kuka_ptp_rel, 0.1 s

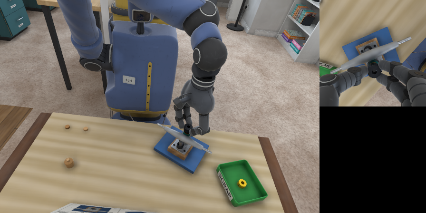R joints 154 0 -118 100 -48 59 -14, 575 197 134, -1 0 -100, -87 -50 1, 17, tips 0 -20 176, 15 20 177, -15 19 178. Torso joints 226. Camera 1000 58 625, -72 6 -69, 0 100 8

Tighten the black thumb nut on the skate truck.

PTP_REL {A1 -0.91, A2 0.34, A3 1.25, A4 -0.34, A5 -2.40, A6 -0.46, A7 9.88}
GRIP(2.1)
SET_torso({t1 -1.4})
